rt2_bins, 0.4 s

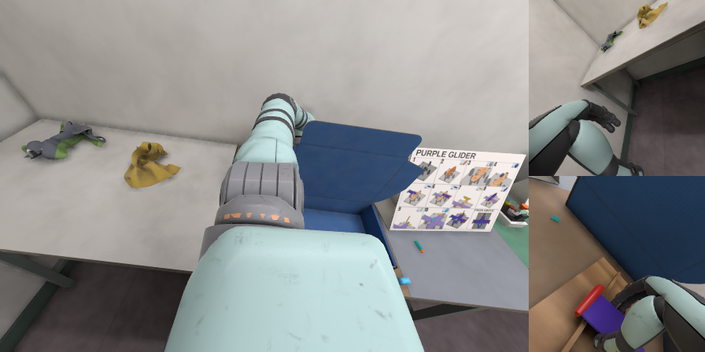R -110 -661 829, 0 1 -100, 0 100 1, 40, tips 13 11 105, 18 63 105, 3 65 105. L 430 167 932, 0 1 -100, -70 71 1, 58, tips 12 -4 104, 18 -75 106, 3 -75 106. Base. Head -86 46. Camera 52 -82 1387, -3 -69 -72, -99 -7 11

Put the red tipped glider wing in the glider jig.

0 130 131 153 128 128 128 175 128 128 128 128 128 128 128 128 128 128 128 128 128 128 128 70 128 128 128 128 128 128 128 128 128 128 128 128 128 128
